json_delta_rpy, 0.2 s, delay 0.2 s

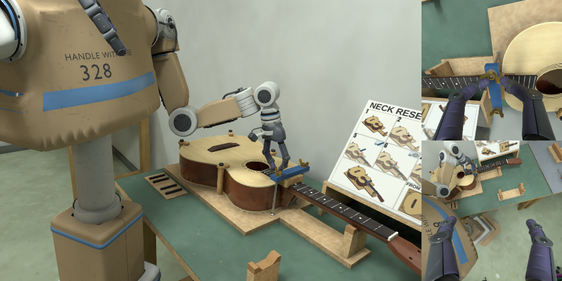R 232 -163 586, 32 46 -83, 69 -71 -13, 126, tips 0 -74 146, 0 74 147. L 420 349 193, 24 4 -97, -80 58 -18, 17, tips 0 23 147, 0 -10 143. Base. Camera 579 -573 612, -37 86 -35, 91 41 4

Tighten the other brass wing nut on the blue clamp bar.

{"right": {"position": {"x": -0.6, "y": 0.7, "z": 0.2}}, "left": {"position": {"x": -0.5, "y": 0.5, "z": 0.0}, "grip": 0.45, "index": {"index_x": 0.0, "index_y": -8.5, "index_z": 0.7}}}
